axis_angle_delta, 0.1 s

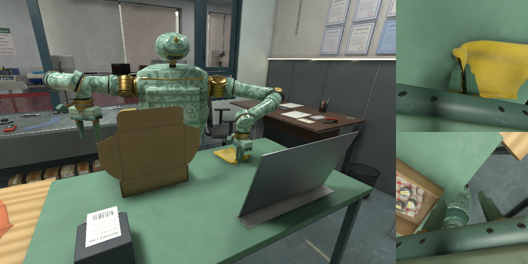R 377 -337 181, 0 1 -100, -34 -94 0, 61. L 327 309 15, -6 -3 -100, -94 -33 6, 5. Base. Camera 1171 13 475, -93 10 -34, 11 99 1

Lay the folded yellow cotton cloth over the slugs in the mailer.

right position: 0.0 0.0 0.0
left position: -0.1 0.0 -0.2; rotation: 0.02 1.00 -0.06 0.5; gripper: 0.0
base: 0.0 0.0 0.0
